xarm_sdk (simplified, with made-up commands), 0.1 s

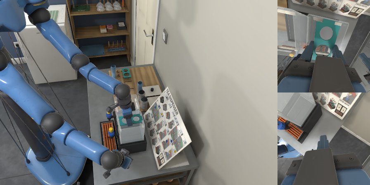R 684 -332 199, 24 52 -82, 91 -42 0, 0. L 652 -129 259, 12 5 -99, 34 -94 0, 61. Base. Camera 785 -861 1194, -8 71 -70, 99 14 3
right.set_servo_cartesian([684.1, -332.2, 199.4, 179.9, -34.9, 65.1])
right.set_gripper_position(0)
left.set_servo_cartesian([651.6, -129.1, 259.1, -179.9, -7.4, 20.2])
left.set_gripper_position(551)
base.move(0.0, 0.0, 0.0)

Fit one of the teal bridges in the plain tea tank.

right.set_servo_cartesian([683.9, -332.3, 199.6, 179.9, -34.9, 65.1])
right.set_gripper_position(1)
left.set_servo_cartesian([651.0, -129.0, 252.4, -179.9, -7.4, 20.2])
left.set_gripper_position(503)
base.move(0.0, -0.1, 0.0)
